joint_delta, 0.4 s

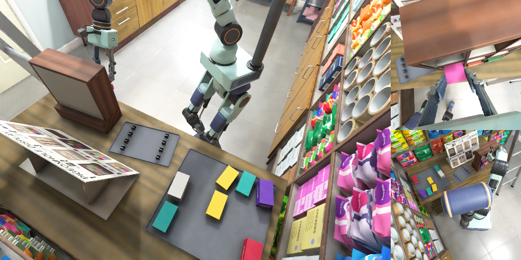R joints 17 28 -1 93 25 49 -70, 603 -90 1064, 29 23 -93, 61 -79 0, 52. Torso joints 397. Base. Camera 669 684 1656, -35 -46 -82, -85 52 7

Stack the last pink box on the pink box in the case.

R488516504487500489513498 B500500500
